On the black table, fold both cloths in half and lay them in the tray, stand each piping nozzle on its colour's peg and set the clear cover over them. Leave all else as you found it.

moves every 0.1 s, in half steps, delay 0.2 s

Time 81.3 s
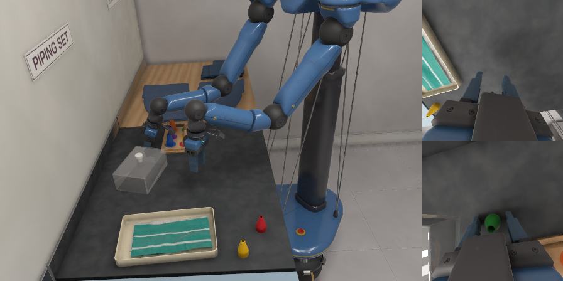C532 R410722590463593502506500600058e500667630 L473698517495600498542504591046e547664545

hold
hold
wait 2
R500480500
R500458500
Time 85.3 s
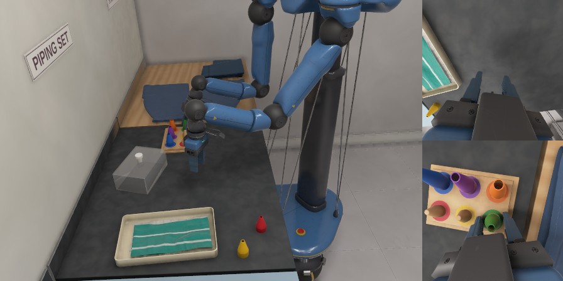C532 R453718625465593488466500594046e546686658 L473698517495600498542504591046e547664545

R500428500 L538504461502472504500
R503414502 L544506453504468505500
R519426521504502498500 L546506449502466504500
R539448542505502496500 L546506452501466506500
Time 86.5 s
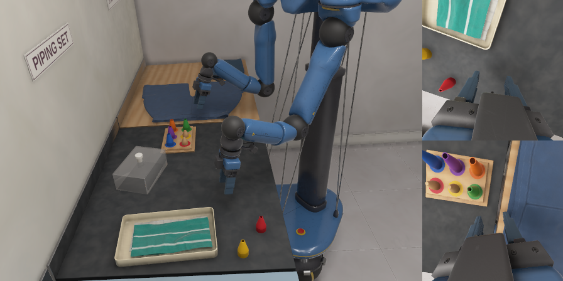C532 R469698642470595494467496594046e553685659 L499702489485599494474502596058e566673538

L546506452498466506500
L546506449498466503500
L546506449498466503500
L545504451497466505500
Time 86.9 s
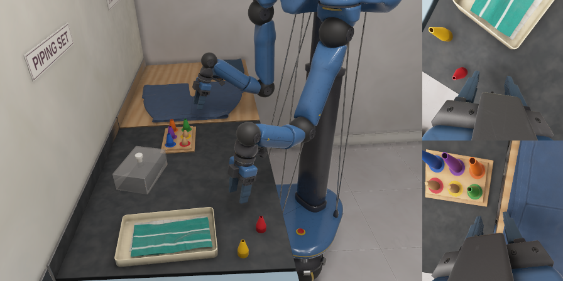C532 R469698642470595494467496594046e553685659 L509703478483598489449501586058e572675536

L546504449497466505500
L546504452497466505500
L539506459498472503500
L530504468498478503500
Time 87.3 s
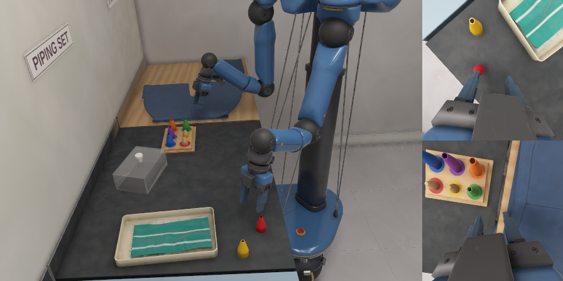C532 R469698642470595494467496594046e553685659 L520704467484597483428500570058e576676535

L516502482
L505500496498496499500
hold
L499500502500500500500
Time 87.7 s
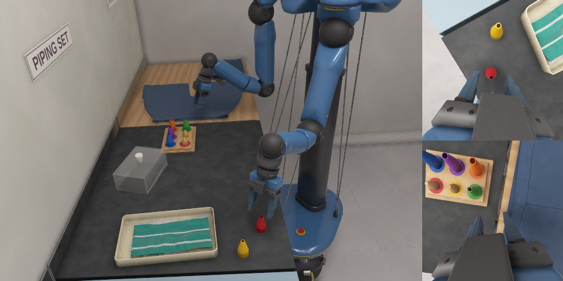C532 R469698642470595494467496594046e553685659 L525705461484597479420500560058e579676533

L500504500
L501522498
L502544497
L502560497
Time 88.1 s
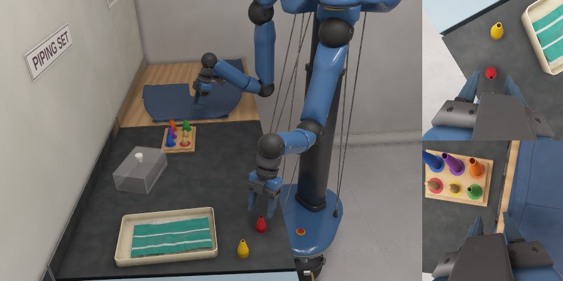C532 R469698642470595494467496594046e553685659 L525706461485597479419500559058e578677534

L500564500
L500554500
L500538500
L500518500
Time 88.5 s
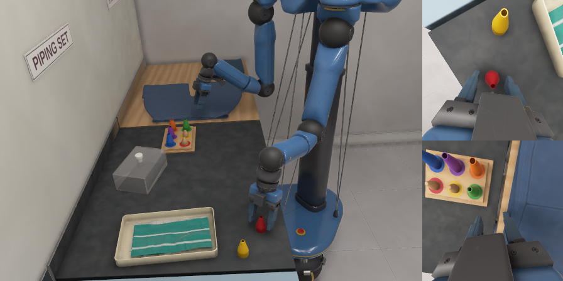C532 R469698642470595494467496594046e553685659 L525719460485597479420500559058e580678536

hold
hold
L500498500500500500469
hold
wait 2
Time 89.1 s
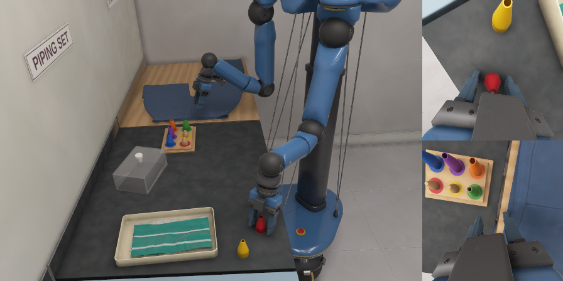C532 R469698642470595494467496594046e553685659 L525723460485597479420500559058e581678536

hold
hold
hold
hold
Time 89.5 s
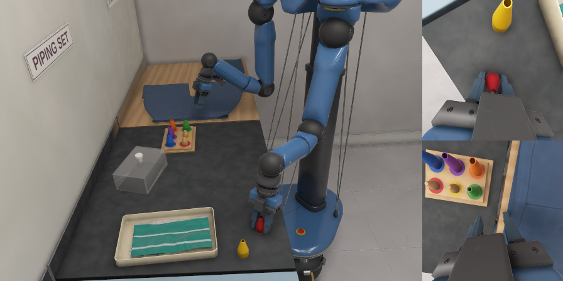C532 R469698642470595494467496594046e553685659 L525723460485597479420500559034e581678536

L500480500
L498458506500502500500
L487444525500506500500
L474446550500512500500
L461464573500518500500
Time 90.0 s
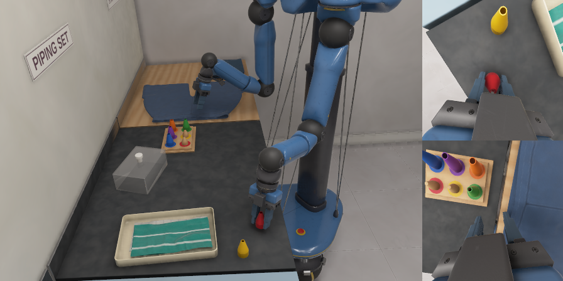C532 R469698642470595494467496594046e553685659 L525717461484597479420500560034e580678536

L452482588500522500500
L451492593500522500500
L449494592502522501500
L449494592503522500500
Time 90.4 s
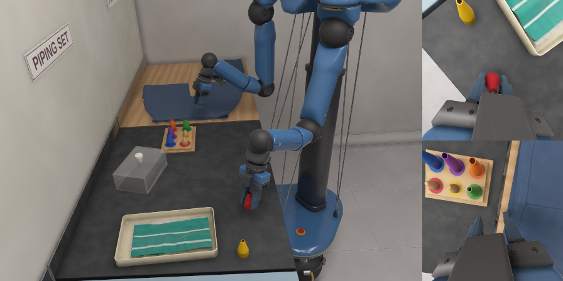C532 R469698642470595494467496594046e553685659 L515710478482596481429501571034e579680542

L449492592502522501500
L451494593500524500500
L452496591500524500500
L451496590502522501500
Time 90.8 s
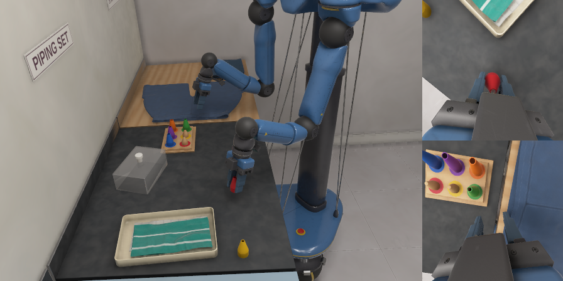C532 R469698642470595494467495594046e553685659 L504708499479596485442500582034e579681549

L449494592502522501500
L451494593500522500500
L451494593500522500500
L452494591502522501500
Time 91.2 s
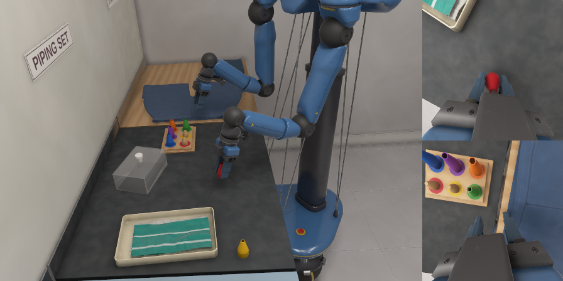C532 R469698642470595494467495594046e553685659 L493707519476596489457500590034e576681554

L452494591503522500500
L449492592502522501500
L449492592500524500500
L451492593500524500500
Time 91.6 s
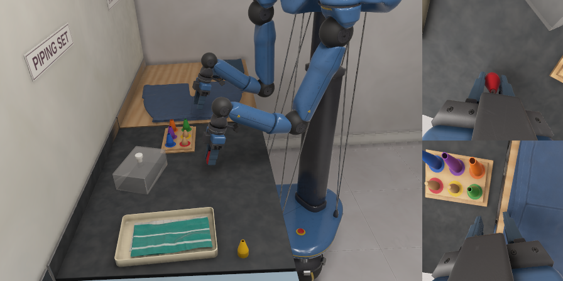C532 R469698642470595494467496594046e553685659 L483706539475597493473500596034e571680558

L452494591502522501500
L451496593502522501500
L451496593500522500500
L452498591500522500500
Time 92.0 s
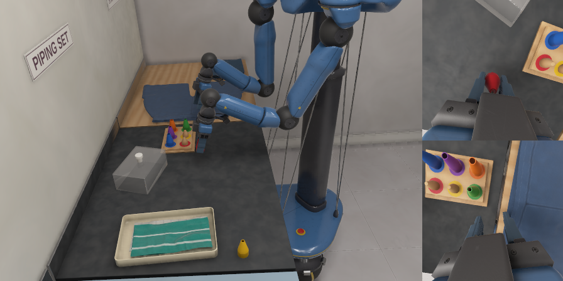C532 R469698642470595494467496594046e553685659 L471705560474597497490500600034e563677563

L452500591502522501500
L452500591502522501500
L454500585502522501500
L464500568500516500500
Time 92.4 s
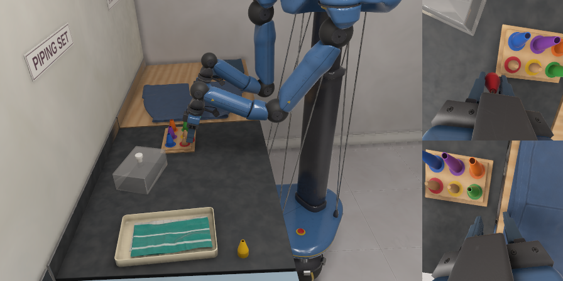C532 R469698642470595494467496594046e553685659 L461705580474597502507500600034e553671570

L478500545500510500500
L489500522502506501500
hold
hold
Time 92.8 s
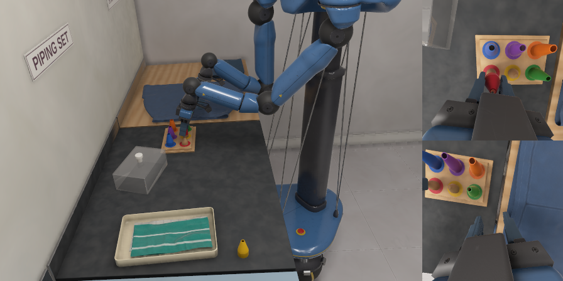C532 R469698642470595494467496594046e553685659 L454705594475597505518500598034e546665576

hold
hold
hold
L497520498
L496540495
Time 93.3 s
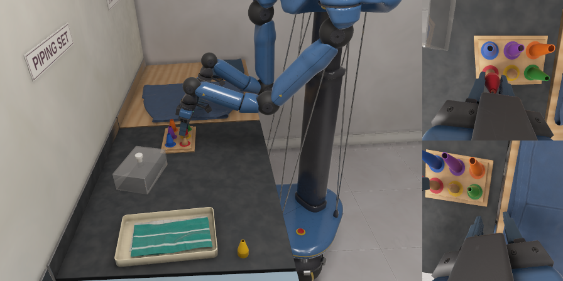C532 R469698642470595494467496594046e553685659 L454705594474597505519500598034e546665576

L498542496497500500500
L500538497
L500534500
L500526500500500500513
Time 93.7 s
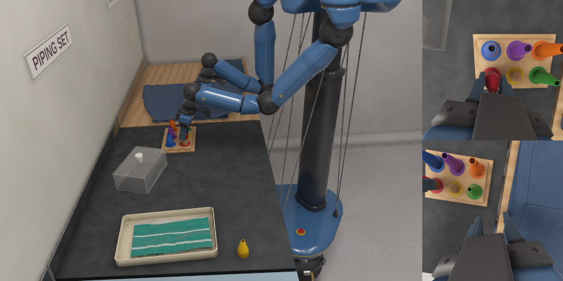C532 R469698642470595494467496594046e553685659 L453712593474597504519500598034e546666576

L500514500
hold
hold
hold
